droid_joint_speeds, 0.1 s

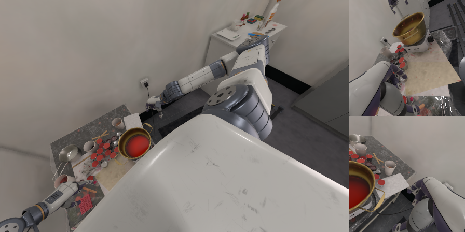R joints 39 83 -76 127 31 -33 71, 411 -281 195, -2 25 -97, 100 9 0, 55, tips 15 0 124, 15 94 125, 6 44 74, -10 40 66, -21 39 59. L joints 41 63 -75 105 96 -38 -50, 413 205 125, -5 -8 -100, -28 96 -6, 45, tips 15 -6 125, 15 -88 126, 6 -44 74, -10 -40 66, -22 -39 60. Torso joints 757. Base. Camera 91 -55 764, 32 -42 -85, -80 -60 0

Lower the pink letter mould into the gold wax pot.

[0.01, 0.09, 0.00, -0.06, 0.14, 0.13, -0.14, 0.43, 0.000, 0.000, 0.000, 0.000, 0.000, 0.000, 0.000, 0.000, 0.000, 0.000, 0.000, 0.000, 0.000, 0.000, 0.000, 0.00, -0.09, 0.15, -0.46, 0.55, -0.65, -1.26, 0.52, 0.000, 0.000, 0.000, 0.000, 0.000, 0.000, 0.000, 0.000, 0.000, 0.000, 0.000, 0.000, 0.000, 0.000, 0.000, 0.000, 0.000, 0.000, 0.00]
